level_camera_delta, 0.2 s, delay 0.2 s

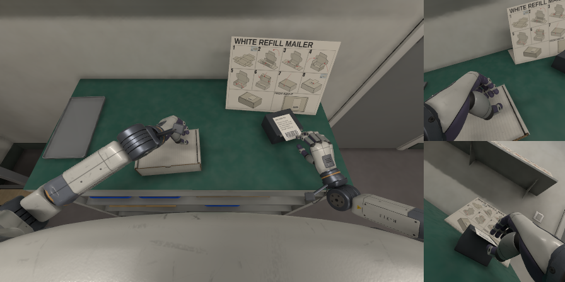R 329 596 341, -25 53 81, -16 -85 51, 25, tips 15 27 124, 21 66 125, 4 67 125, -13 68 121, -27 69 109. L -94 554 338, 42 91 7, 9 3 -100, 23, tips 15 -28 124, 21 -66 126, 4 -66 126, -12 -67 122, -27 -68 109. Base. Head 0 60. Camera 1485, 0 87 50, 100 0 0

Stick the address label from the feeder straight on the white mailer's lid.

R491509528504500501499t500500500i500500500m500499500l500500500 L500500500500500500501t500500500i500500500r500500500l500499500
